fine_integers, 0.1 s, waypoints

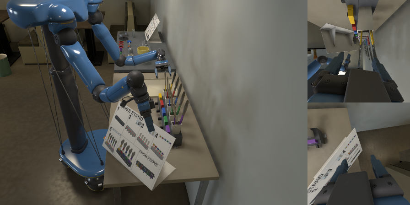R 604 -550 331, 35 -22 -91, 20 -93 30, 71. L 601 98 246, 23 -91 -34, 97 17 20, 88. Base. Camera 699 -1289 992, -9 81 -58, 99 14 4
60409,-55040,33138,28103,3708,4761,7112,60078,9813,24603,13815,14302,-7382,8774,0,0,0

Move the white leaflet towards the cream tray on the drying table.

60057,-55645,33097,28093,3690,4747,7112,58933,8270,27298,14946,13234,-6224,8774,41,-59,-2
